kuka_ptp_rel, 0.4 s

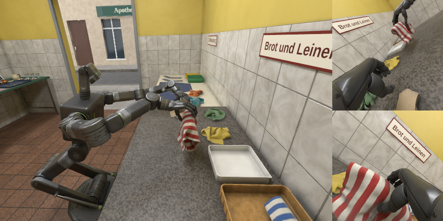R joints 124 45 -98 95 -139 56 -109, 703 -223 216, 60 -3 -80, 80 -4 60, 62, tips 15 -2 124, 21 78 125, 4 74 126, -13 70 122, -28 71 110. L joints 93 31 -55 49 114 -65 -54, 717 168 108, 22 -41 -88, -42 78 -47, 32, tips 15 -23 124, 21 -70 125, 4 -70 125, -12 -71 122, -28 -73 109. Torso joints 169. Base. Camera 564 -1005 604, 1 91 -41, 100 -3 -3

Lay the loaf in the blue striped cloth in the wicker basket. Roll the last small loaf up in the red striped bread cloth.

R: PTP_REL {A1 5.05, A2 -1.71, A3 0.61, A4 5.78, A5 7.83, A6 8.59, A7 0.17}
R: GRIP(47.4)
L: PTP_REL {A1 0.13, A2 0.05, A3 0.00, A4 0.13, A5 -0.04, A6 -0.02, A7 0.15}
L: GRIP(32.1)
SET_torso({t1 -0.8})
